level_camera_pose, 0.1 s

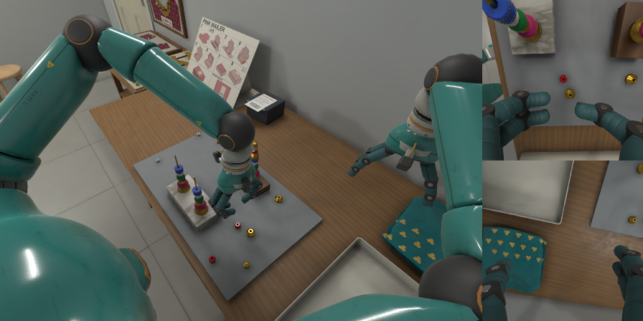R 307 418 346, -1 100 1, -80 -1 59, 126, tips 0 -75 146, 12 74 147, -12 74 147. L -17 523 365, -1 100 1, 83 1 56, 27, tips 0 22 129, 12 -22 131, -12 -22 131. Base. Camera 642, -1 71 71, 100 2 0
R577604336499600501420499559126t500500500i500500500m500500500 L496631341499600501583501556027t500500500i500500500m500500500 B500500500

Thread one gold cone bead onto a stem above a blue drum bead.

L502642338500600501571500570027
